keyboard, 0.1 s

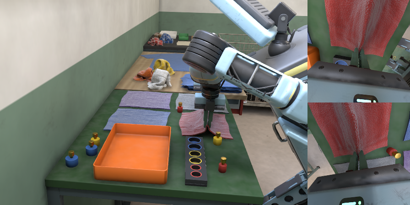R 243 476 1324, -2 100 -7, -99 -1 11, 6. L 221 477 1104, 1 100 6, 99 0 -10, 4. Base. Camera 530, 1 33 94, 100 -2 0

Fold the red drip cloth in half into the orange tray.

R> r9 L> r8 x4
